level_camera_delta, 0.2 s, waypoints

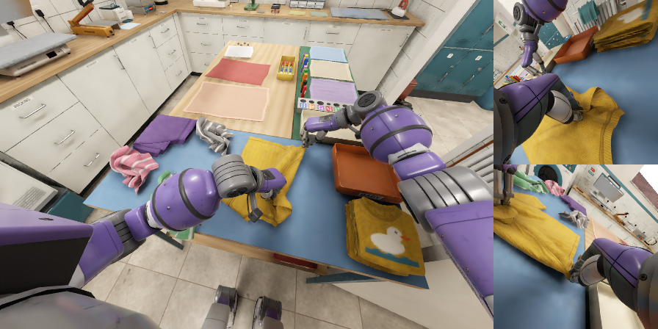R 228 458 438, -10 99 4, -92 -11 39, 0, tips 15 42 124, 22 52 126, 4 46 125, -13 47 121. L 73 466 225, 4 100 2, -84 5 -54, 0, tips 15 -37 126, 21 -50 126, 4 -51 126, -13 -47 122. Base. Camera 501, 0 80 60, 100 0 0

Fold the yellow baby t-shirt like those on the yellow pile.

R509502502499499498500t502518492i498488495m501495497r500500500 L499496500t502477492i499512495m501507497r500500500 B500500500
